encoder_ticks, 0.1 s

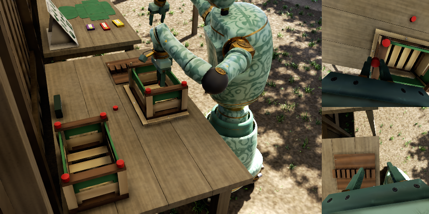R joints 148 68 -110 127 -128 134 -110, 411 -345 230, 12 -24 -96, -90 -43 -1, 66. L joints 114 60 -79 118 153 -133 123, 445 275 197, 0 1 -100, 25 -97 -1, 23. Torso joints 218. Base. Camera 554 1379 869, -8 -81 -59, -100 10 0
3729,2825,801,3498,592,3572,797,66,3346,2732,1144,3385,3786,535,3450,23,218,0,0,2048

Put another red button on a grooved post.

3729,2826,801,3498,592,3572,796,66,3377,2638,1124,3393,3789,580,3524,0,218,0,0,2048
